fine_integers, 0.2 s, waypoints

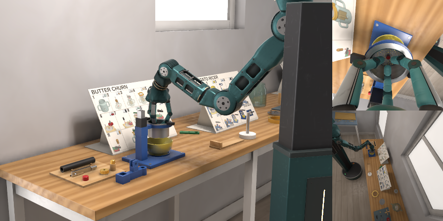R 448 363 143, 0 0 -100, -90 -43 0, 17, tips 0 -18 153, 15 9 152, -13 7 151. Base. Camera -1232 725 567, 95 -22 -21, -23 -97 0
44811,36328,14252,-26557,16748,-8,1655,0,-1773,15253,1483,856,15237,-1288,743,15150,0,0,0

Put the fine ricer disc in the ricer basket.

44754,36344,14276,-26563,16751,-6,2231,0,-1829,15253,1690,974,15287,-1788,1044,15258,-2,0,2
